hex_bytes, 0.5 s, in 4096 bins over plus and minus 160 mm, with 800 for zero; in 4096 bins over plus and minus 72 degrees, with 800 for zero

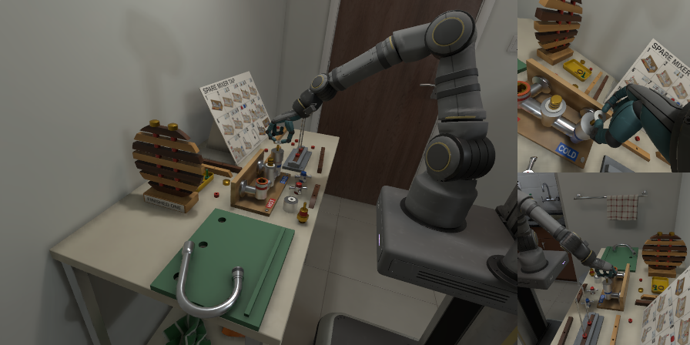R 85 354 833, -8 98 -19, -91 0 41, 9, tips 14 24 91, 15 52 91, 6 38 52. Base. Camera 493, 3 49 87, 100 -6 0

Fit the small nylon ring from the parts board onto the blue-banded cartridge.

7F280183F800800800FFF800800800800800800800800800800800800
